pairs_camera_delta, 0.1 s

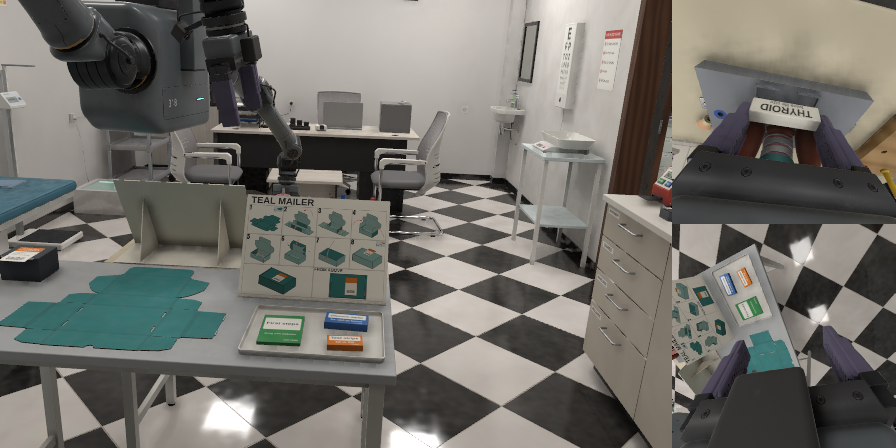R -155 -189 970, 13 90 43, -22 45 -87, 94. L -193 -25 2208, -5 100 2, 100 5 -4, 79. Base. Camera 681, 4 -96 -28

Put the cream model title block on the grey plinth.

R: position x=+0 y=+0 z=+0 | L: position x=+0 y=+0 z=+1 rotation rx=+0.2 ry=-0.1 rz=+0.0 grip=-10 | base forward=+0 left=+0 turn_left=+0.0
